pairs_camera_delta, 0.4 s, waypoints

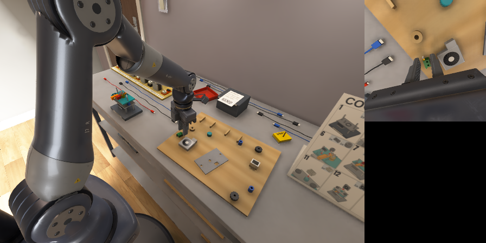R 3 34 687, 0 74 67, 53 57 -63, 25. Base. Camera 522, 0 -74 -67

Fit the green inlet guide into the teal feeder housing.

position x=-1 y=+8 z=+7 rotation rx=+0.1 ry=+0.0 rz=+0.0 | base forward=+0 left=+0 turn_left=+0.0
